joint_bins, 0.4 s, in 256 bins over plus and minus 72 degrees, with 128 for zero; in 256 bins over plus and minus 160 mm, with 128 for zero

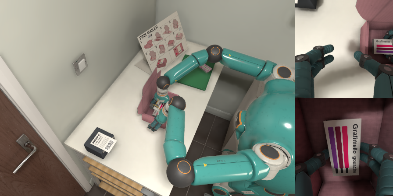R joints 118 29 -106 64 -67 67 -127, 581 -16 824, 0 0 -100, 100 2 0, 54, tips 0 -34 145, 12 36 146, -12 36 146. L joints 107 66 -77 115 -108 79 -13, 547 158 942, 43 2 -90, 2 -100 -1, 39, tips 0 29 145, 12 -28 147, -12 -28 147. Torso joints 421. Base. Camera 321 694 1880, 28 -56 -78, -90 -45 0

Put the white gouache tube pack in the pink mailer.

127 127 128 126 128 128 127 79 128 128 128 128 128 128 128 128 128 128 128 128 128 128 128 128 80 128 128 128 128 128 128 128 128 128 128 128 128 128
